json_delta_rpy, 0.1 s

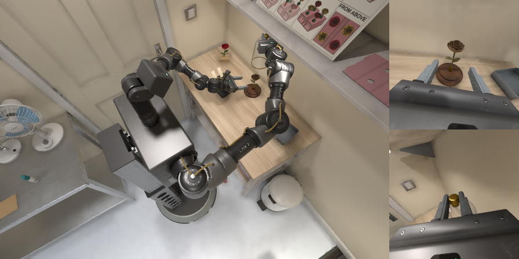R 761 169 445, 52 84 -17, 85 -53 0, 23. L 678 192 128, 93 -24 -28, -25 -97 0, 72. Base. Camera 51 -429 1139, 16 44 -88, 85 -52 -10

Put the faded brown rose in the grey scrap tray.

{"right": {"grip": 0.01}, "left": {"position": {"x": 7.4, "y": -2.0, "z": 3.0}}}
